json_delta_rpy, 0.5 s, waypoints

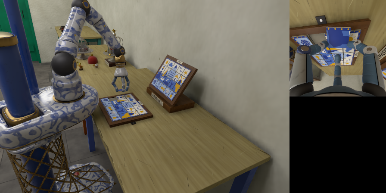R 420 5 74, -13 -26 -96, 56 -81 15, 47, tips 0 -35 146, 30 20 146, -21 12 144. Base. Camera -302 -875 626, 65 60 -47, 70 -72 4

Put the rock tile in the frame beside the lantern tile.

{"arm": {"position": {"x": -71.0, "y": -6.9, "z": -8.5}, "rotation": {"roll": -2.8, "pitch": 1.5, "yaw": 5.7}, "grip": 0.23, "thumb": {"thumb_x": 0.0, "thumb_y": 9.4, "thumb_z": -2.3}, "index": {"index_x": -7.0, "index_y": -13.0, "index_z": -3.0}, "middle": {"middle_x": -0.7, "middle_y": 0.5, "middle_z": 0.0}}, "base": {"forward": -0.1, "left": 0.0, "turn_left": 0.0}}
